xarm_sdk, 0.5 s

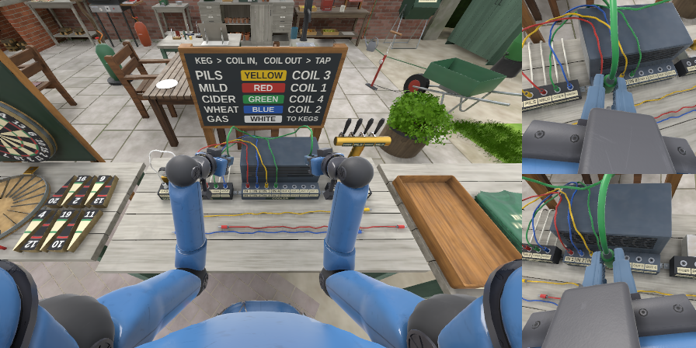R 560 -174 408, 77 21 -60, 26 -96 0, 15. L 558 117 408, 74 -30 -60, -37 -93 1, 15. Base. Head 0 50. Camera 107 0 877, 64 0 -77, 0 -100 0
right.set_servo_cartesian([560.4, -174.0, 408.1, 179.7, -53.0, 15.6])
right.set_gripper_position(137)
left.set_servo_cartesian([557.7, 116.5, 408.2, 179.5, -52.9, -21.5])
left.set_gripper_position(137)
base.move(0.0, 0.0, 0.0)
head.move(-0.1, 50.4)

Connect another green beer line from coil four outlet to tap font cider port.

right.set_servo_cartesian([560.4, -174.5, 408.9, 179.7, -53.1, 15.6])
right.set_gripper_position(0)
left.set_servo_cartesian([557.3, 116.3, 408.5, 179.6, -52.9, -21.6])
left.set_gripper_position(0)
base.move(30.9, -78.4, 0.2)
head.move(0.0, 50.4)
